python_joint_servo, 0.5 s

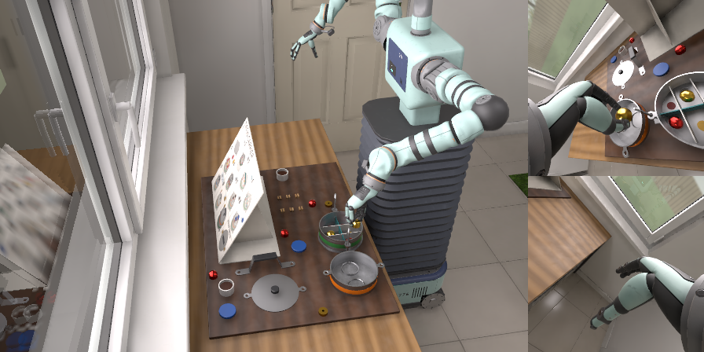R joints 17 138 -44 136 72 -13 62, 333 -417 1058, 0 0 -100, 100 0 0, 81, tips 13 -10 103, 18 89 104, 3 90 105. L joints -29 104 5 113 63 -49 85, 373 530 963, -4 6 -100, -89 -45 1, 11, tips 13 -23 105, 13 -56 106, 6 -37 58. Torso joints 303. Base. Camera 742 1562 1954, -8 -79 -61, -99 14 -4
right.servo_j([0.301, 2.415, -0.763, 2.367, 1.250, -0.226, 1.089])
right.gripper.move(0.081)
right.move_thumb(0.013, -0.010, 0.103)
right.move_index(0.018, 0.089, 0.104)
right.move_middle(0.003, 0.090, 0.105)
left.servo_j([-0.509, 1.818, 0.084, 1.971, 1.104, -0.855, 1.477])
left.gripper.move(0.011)
left.move_thumb(0.013, -0.023, 0.105)
left.move_index(0.013, -0.056, 0.106)
left.move_middle(0.006, -0.037, 0.058)
torso.move(0.303)
base.move(0.000, 0.000, 0.000)

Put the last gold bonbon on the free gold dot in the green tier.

right.servo_j([0.305, 2.411, -0.766, 2.367, 1.249, -0.230, 1.089])
left.servo_j([-0.083, 1.462, -0.307, 2.180, 0.915, -1.340, 1.756])
left.gripper.move(0.000)
left.move_thumb(0.013, -0.028, 0.104)
left.move_index(0.013, -0.051, 0.104)
left.move_middle(0.006, -0.036, 0.059)
